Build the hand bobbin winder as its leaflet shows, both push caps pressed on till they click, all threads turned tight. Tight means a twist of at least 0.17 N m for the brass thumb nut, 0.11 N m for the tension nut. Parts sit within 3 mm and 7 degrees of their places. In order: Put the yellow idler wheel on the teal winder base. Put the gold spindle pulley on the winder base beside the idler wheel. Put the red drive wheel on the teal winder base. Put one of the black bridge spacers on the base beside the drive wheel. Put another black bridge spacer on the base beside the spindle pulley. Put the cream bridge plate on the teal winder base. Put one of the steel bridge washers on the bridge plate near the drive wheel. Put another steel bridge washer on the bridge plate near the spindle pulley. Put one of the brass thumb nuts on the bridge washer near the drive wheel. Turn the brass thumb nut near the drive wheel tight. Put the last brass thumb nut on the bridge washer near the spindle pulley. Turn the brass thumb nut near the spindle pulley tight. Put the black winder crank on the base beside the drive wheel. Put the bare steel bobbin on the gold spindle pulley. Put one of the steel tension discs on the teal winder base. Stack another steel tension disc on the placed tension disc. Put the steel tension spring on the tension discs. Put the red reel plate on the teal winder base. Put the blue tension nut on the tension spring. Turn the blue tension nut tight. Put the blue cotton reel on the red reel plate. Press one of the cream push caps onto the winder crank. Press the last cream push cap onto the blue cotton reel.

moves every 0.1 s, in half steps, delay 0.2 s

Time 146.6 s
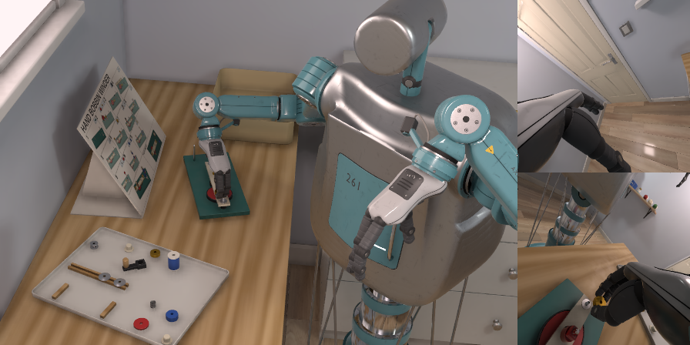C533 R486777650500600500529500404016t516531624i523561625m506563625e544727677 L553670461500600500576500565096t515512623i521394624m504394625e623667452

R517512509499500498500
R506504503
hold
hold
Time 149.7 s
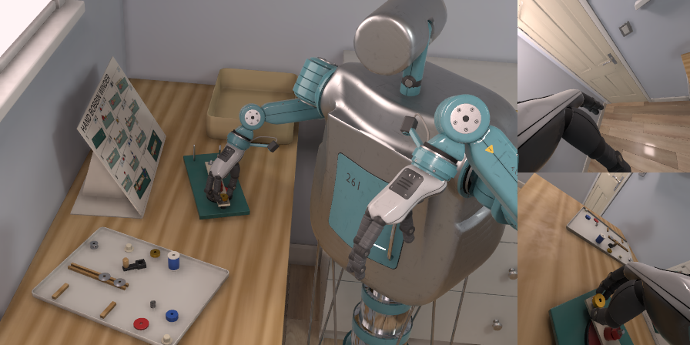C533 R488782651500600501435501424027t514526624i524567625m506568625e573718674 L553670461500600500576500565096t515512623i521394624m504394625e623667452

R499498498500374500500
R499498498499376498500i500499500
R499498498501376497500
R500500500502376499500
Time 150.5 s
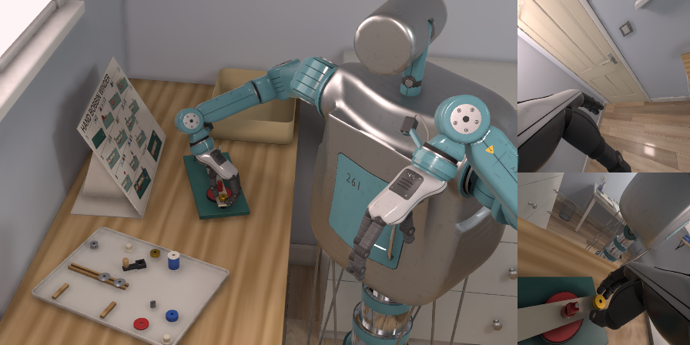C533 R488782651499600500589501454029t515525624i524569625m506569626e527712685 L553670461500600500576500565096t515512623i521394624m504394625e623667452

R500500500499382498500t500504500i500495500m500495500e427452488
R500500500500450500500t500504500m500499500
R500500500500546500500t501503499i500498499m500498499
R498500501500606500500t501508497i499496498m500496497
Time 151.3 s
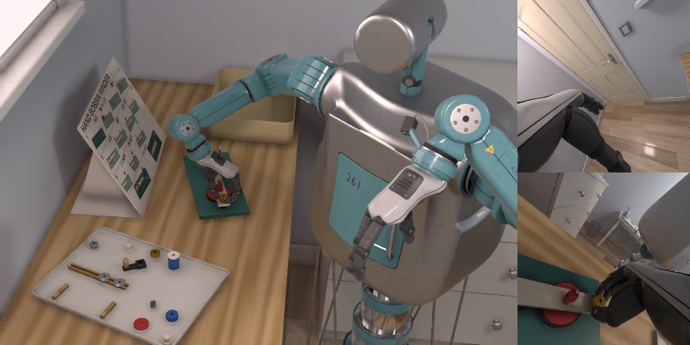C533 R488782651500600500594500465018t515530624i524563625m507563625e519709685 L553670461500600500576500565096t515512623i521394624m504394625e623667452

R500498500498622501500e611526493
R500498500498622501500
R500500500500622500500
R500500500500622500500
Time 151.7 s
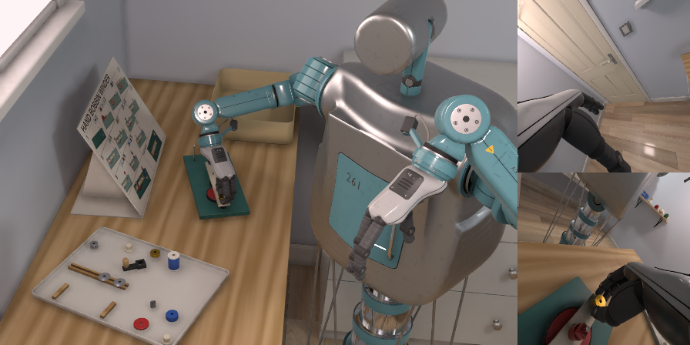C533 R488782651500600500520500402018t515530624i524563625m507563625e547717683 L553670461500600500576500565096t515512623i521394624m504394625e623667452

R502498499500622500500
R502498499500620500500
R500500500500620500500t501510497e599540410
R500500500500620500500t500504499i499498499m500497499
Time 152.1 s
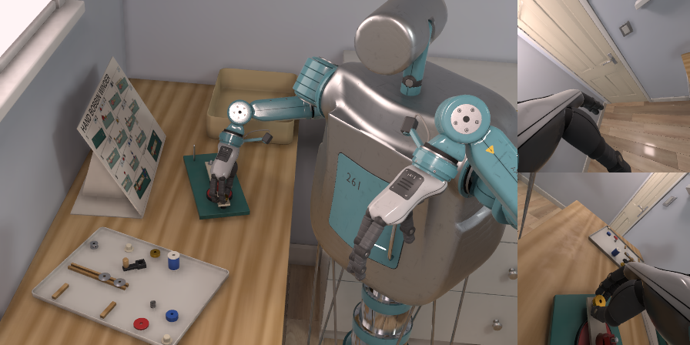C533 R488782651500600501437501422018t515530624i524563625m507563625e571722673 L553670461500600500576500565096t515512623i521394624m504394625e623667452

R502500499500618500500t500499500i499500500m500501500e561540404
R500498500499562503500i500501500e528482493
R498498501499476503500t501498500i500502500m500501500
R500502500500416500500t501498500i501503500m500502500
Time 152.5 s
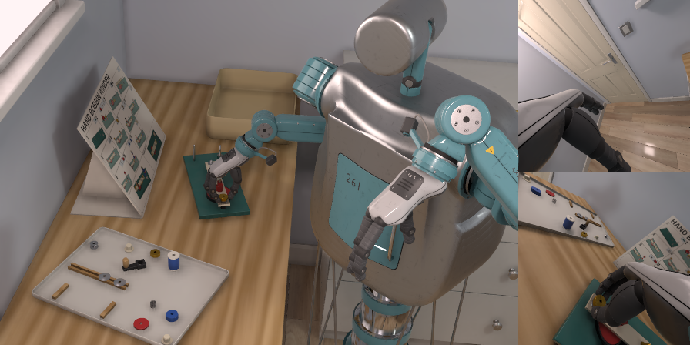C533 R488782650500600500401500484021t515528624i524564625m507565626e583728658 L553670461500600500576500565096t515512623i521394624m504394625e623667452

R501502502499398498500t500497500i500504500m500504500e414402621
R499502503501394497500t500497500e416464567
R498500501500386500500i500502500m500503500e424536515
R499500498498380501500t500499500e416566494
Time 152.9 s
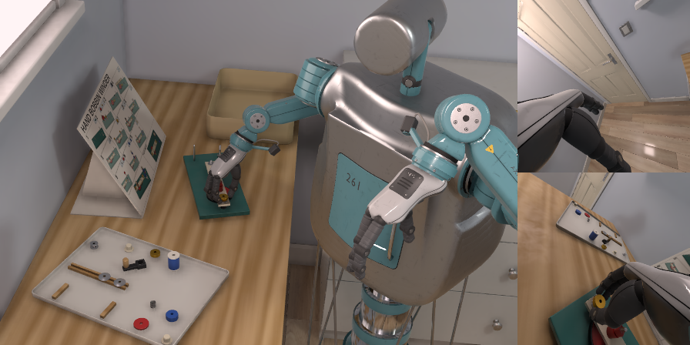C533 R488782651500600501425501434026t515526624i524567625m507567626e573712678 L553669461500600500576500565096t515512623i521394624m504394625e623667452

R499498498497376499500i500501500
R497498499499376498500e380496528
R498500501502376499500
R500500500502376499500
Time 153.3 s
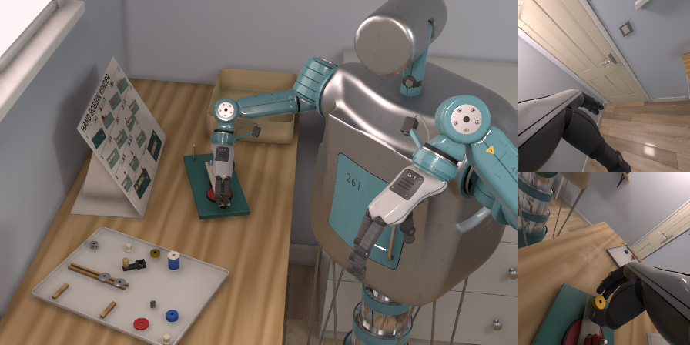C533 R488782651499600500513500401030t515525624i524569625m507569626e549718682 L553670461500600500576500565096t515512623i521394624m504394625e623667452

R500500500502376499500
R500498500502378499500t500502500i500498500m500497499
R500498500502378499500t500505500i500496500m500494499
R500500500502378499500i500496500
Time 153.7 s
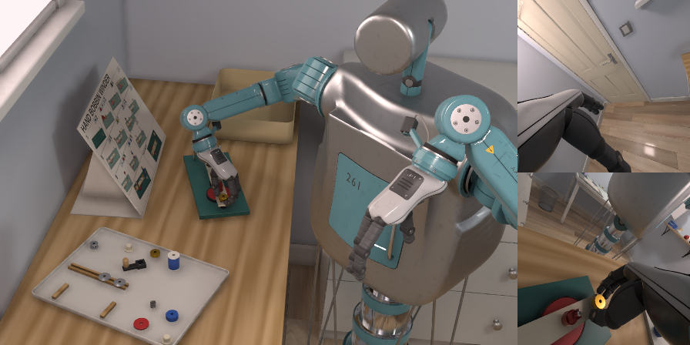C533 R488782651499600500586501448029t515525624i524569625m507569626e527712685 L553670461500600500576500565096t515512623i521394624m504394625e623667452

R499500498502378499500t500504500i500496500m500495500
R499498498499390498500t500501500i500496500m500501500e430454489
R500498500499468498500t499499500i500496500
R499500503500560500500t500502499i500499499m499498499
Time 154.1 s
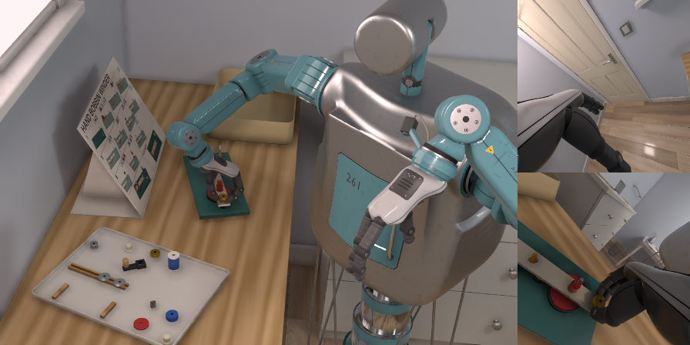C533 R488782650500600500597500523021t516529624i524565625m507564625e513706683 L553670461500600500576500565096t515512623i521394624m504394625e623667452

R499502503500612500500t500508498i499497499m499495499
R500502500500624500500t501512497i499496498m499493498
R500500500500624500500t501512497i499495499m500493498
R502500499500622500500
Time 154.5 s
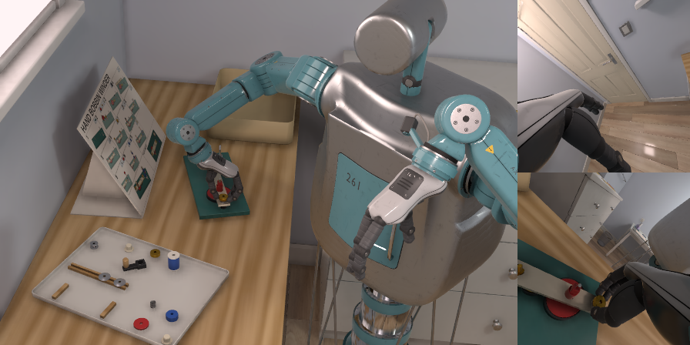C533 R488782651500600500596500471018t515530624i524563625m506564625e521710684 L553670461500600500576500565096t515512623i521394624m504394625e623667452

R500500500500622500500i499495499
R500500500500622500500e609528490
R500500500500620500500
R500500500500620500500
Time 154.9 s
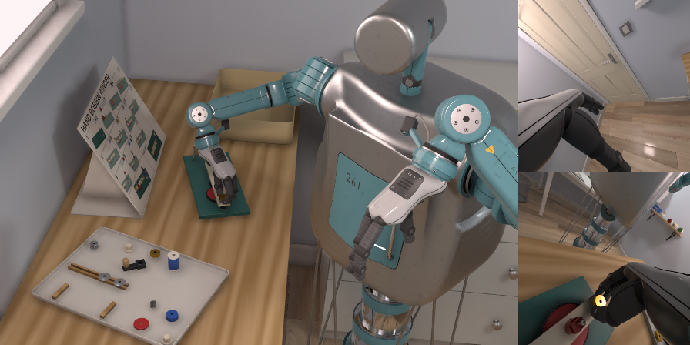C533 R488782651500600500537500407018t515531624i524563625m506563625e542717684 L553670461500600500576500565096t515512623i521394624m504394625e623667452

R500500500501622502500
R500500500501622502500
R500500500498622501500
R500500500498622501500e593542404
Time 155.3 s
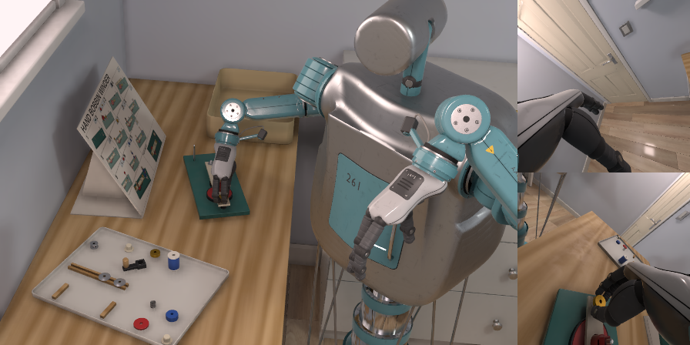C533 R488782651500600501452501413018t515531624i524563625m506564625e567722675 L553670461500600500576500565096t515512623i521394624m504394625e623667452

R500500500500620500500e576548393
R500500500500614500500e554536408
R498500501500578500500e527518446
R498500501501534502500
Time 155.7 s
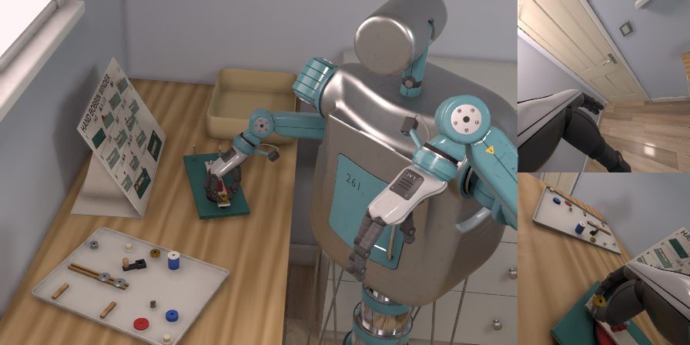C533 R488782651500600500404500471018t516531624i524563625m506564625e580729660 L553670461500600500576500565096t515512623i521394624m504394625e623667452

Rt500509498i499496499
R498500501500500500500t500511497
hold
hold
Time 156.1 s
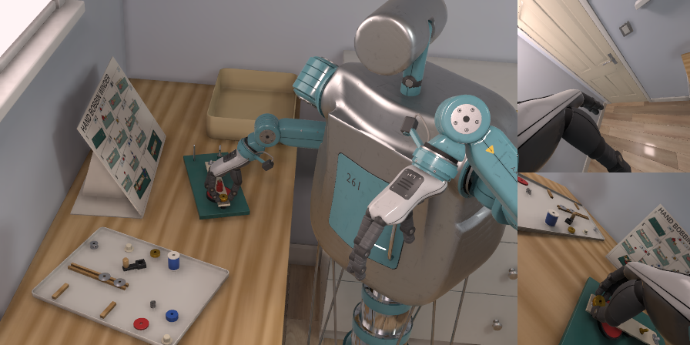C533 R488782650500600500400500495018t515530624i524563625m506563625e584731652 L553670461500600500576500565096t515512623i521394624m504394625e623667452

R499498503500458500500t500507498i499498499m500496498e486442586
R499498503500416500500t500501500i500499500m500499500
R501500502500394500500t500499500i500501500m500501500e427384651
R501500502500388500500t499498500i500501500m500502500e411420607
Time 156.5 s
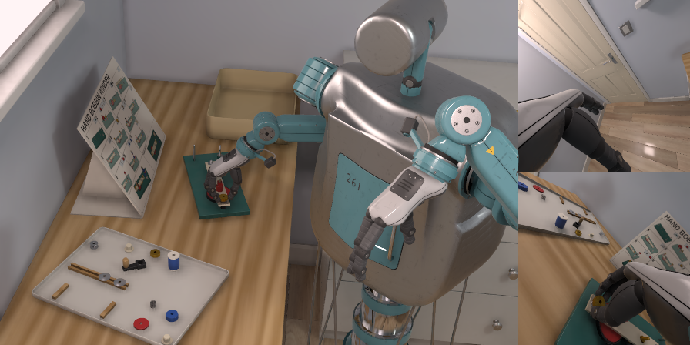C533 R488782651500600500405500467019t516529624i524563625m506563625e580721667 L553670461500600500576500565096t515512623i521394624m504394625e623667452

R499502503502382499500t499498500i500502500m500503500e413494549
R498500501500378500500t499497500i500502500m500503500e415556504
R499500498497378499500t500497500i500503500m500504500e405558498
R499500498499378498500
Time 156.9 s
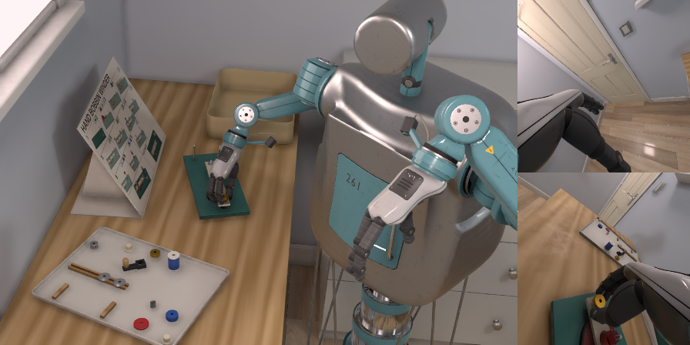C533 R488782651499600501461500408024t515527624i524566625m506566625e563717680 L553670461500600500576500565096t515512623i521394624m504394625e623667452

R500500500502376499500
R500500500502376499500t500499500i500501500
R500500500502378499500i500501500
R498500501502378499500e388460508
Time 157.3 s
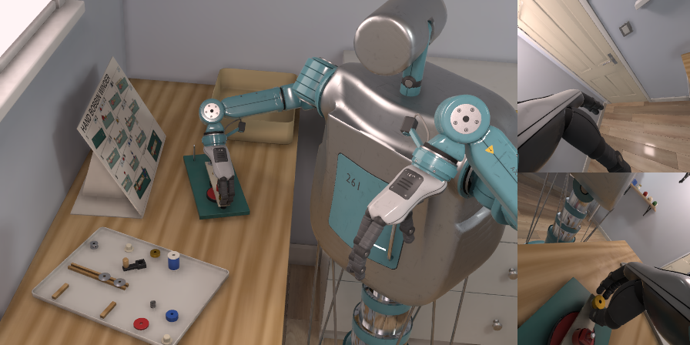C533 R488782651499600500537500407029t515525624i524568625m506569625e546718683 L553670461500600500576500565096t515512623i521394624m504394625e623667452

R498500501502378499500t500505500i500495500m500495500
R500500500502378499500
R500498500502378499500t500505500i500494500m500495500e414454491
R500498500500378500500t500504500i500495500m500495500
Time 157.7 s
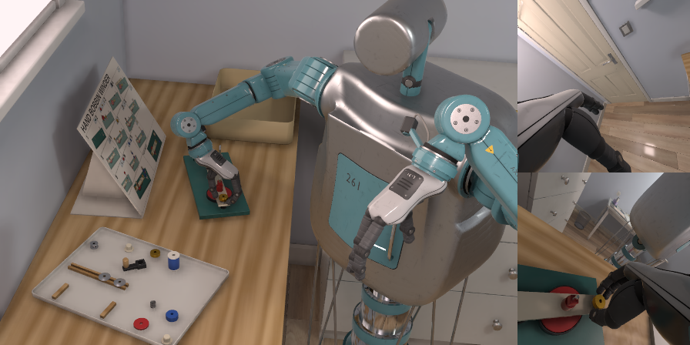C533 R488782651500600500598500482023t515528624i524565626m506566625e518709684 L553670461500600500576500565096t515512623i521394624m504394625e623667452

R500500500500432500500t499500500i500499500m500499500
R500500500500526500500t500505499i499497499m500498499
R500502500500596500500t501510497i499495498m500496498
R500502500499622498500
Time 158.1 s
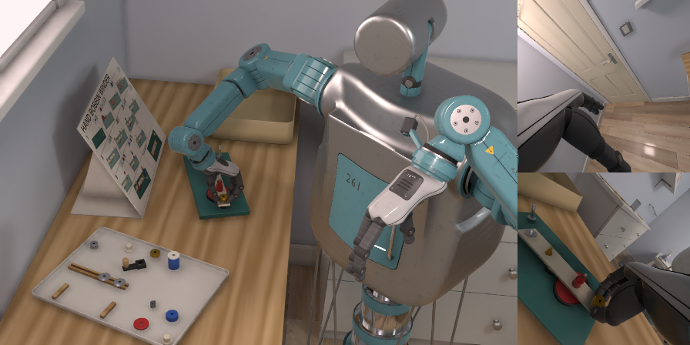C533 R488782651500600500595500531020t515529625i524564626m506564626e509703683 L553670461500600500576500565096t515512623i521394624m504394625e623667452

R500500500500624500500t502510497m500495498
R500500500500622500500t502511497i499494498e593532507
R502500499500622500500m499494498
R500500500500622500500
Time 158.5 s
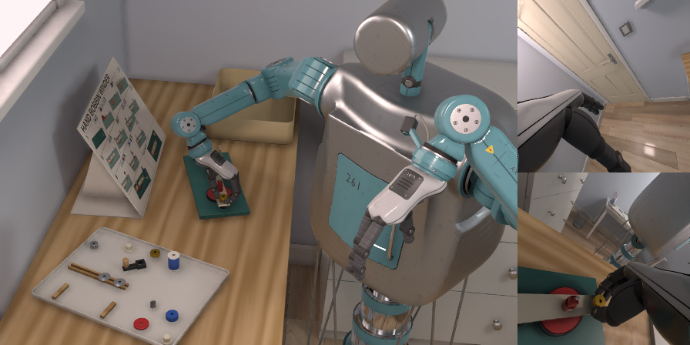C533 R488782651500600500586500449018t515530624i524563625m507564625e523711685 L553670461500600500576500565096t515512623i521394624m504394625e623667452

R500500500500622500500
R500498500498622501500
R502498499498622501500
R502498499500620500500e620542433
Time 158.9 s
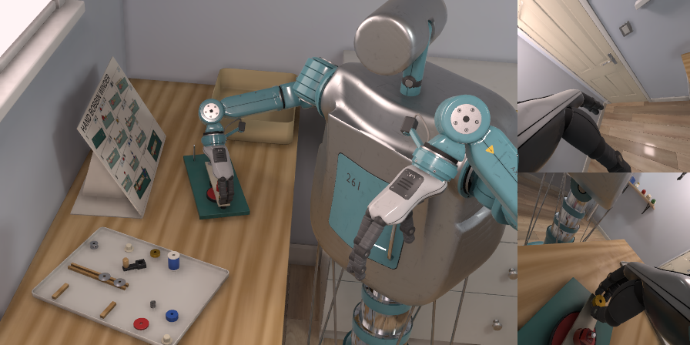C533 R488782651500600500502500400018t515530624i524563625m506563625e552719682 L553670461500600500576500565096t515512623i521394624m504394625e623667452

R500498500500620500500
R500498500500622500500
R502498499500622500500t501506498i499497499m500498499e583530407
R502498499500620500500t499500500i500499500m500499500e565524415
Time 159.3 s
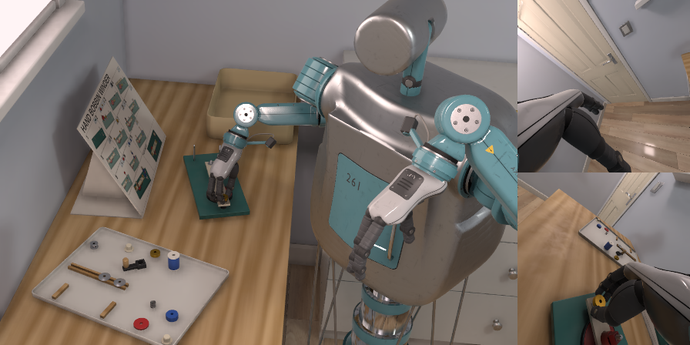C533 R488782651500600500424501435018t515530624i524563625m506563625e575726666 L553670461500600500576500565096t515512623i521394624m504394625e623667452

R500498500501576502500t500499500i500501500m500501500e534490479
R498498501501492502500t500498500i500501500m500501500e492434576
R500500500500426500500t501498500i500502500m500502500e450398631
R501502502499400498500t500498500i500503500m500503500e417396629
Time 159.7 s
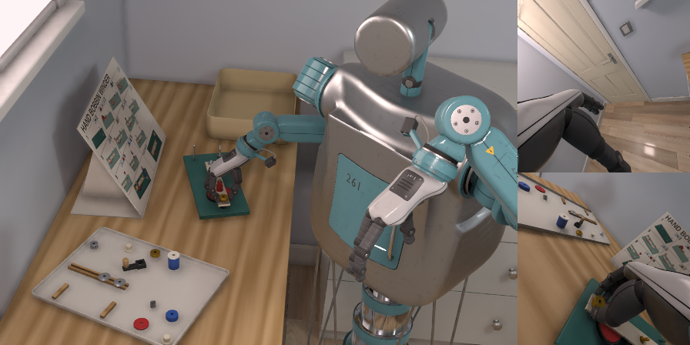C533 R488782650500600501403500476021t515528624i525564625m506564625e582724663 L553670461500600500576500565096t515512623i521394624m504394625e623667452

R499504503499394498500t500497500i500504500m500504500e414450580
R498502501499388498500t500498500e420524524
R499500498497380499500e419566495
R499500498497376499500t500499500m500501500e401542507
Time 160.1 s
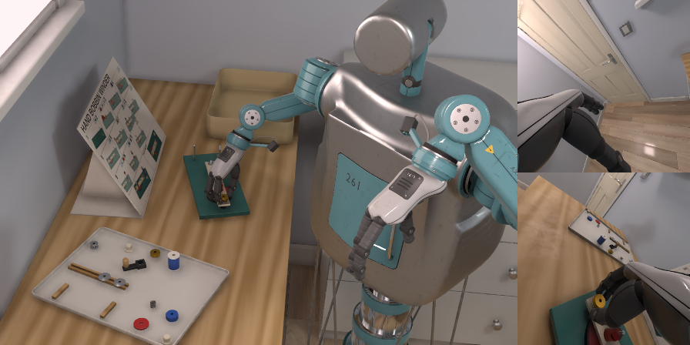C533 R488782651500600501445501417028t515525624i525568625m506568625e566714680 L553670461500600500576500565096t515512623i521394624m504394625e623667452

R499500498500376500500i499501500
R500500500502376499500m501501500
R500498500501376497500
R498498501501376497500
